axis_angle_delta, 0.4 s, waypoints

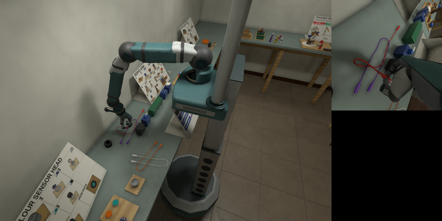R 470 131 85, -19 52 -83, -32 -84 -45, 0, tips 18 37 105, 19 57 107, 6 45 63. Base. Camera -53 797 1043, 24 -68 -70, -94 -34 0

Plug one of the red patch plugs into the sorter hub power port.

position: -3.7 4.3 -1.6; rotation: -0.67 0.28 -0.68 23.3; thumb: 0.3 1.8 -1.0; index: 0.5 -2.0 -1.5; middle: 0.0 0.0 0.0
